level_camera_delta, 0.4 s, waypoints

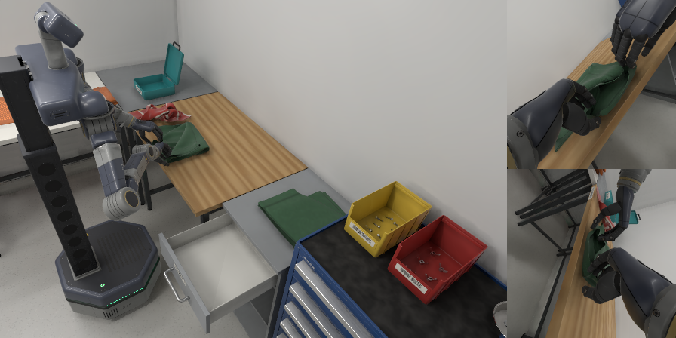R -334 1021 1270, 48 82 31, -39 -12 92, 31, tips 15 26 125, 21 71 125, 4 72 125, -13 68 122, -28 70 109. L -416 1022 1415, 35 94 3, -93 35 -8, 27, tips 15 -26 124, 21 -68 125, 4 -68 125, -13 -69 122, -27 -70 110. Base. Camera 1857, 5 63 77, 100 -8 0

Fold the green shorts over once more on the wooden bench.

R485496482495500514506t500498500i500503500m500503500r500502500l500502500 L474497486499504516505t500503500i500497500m500497500r500497500l500497500 B500500500
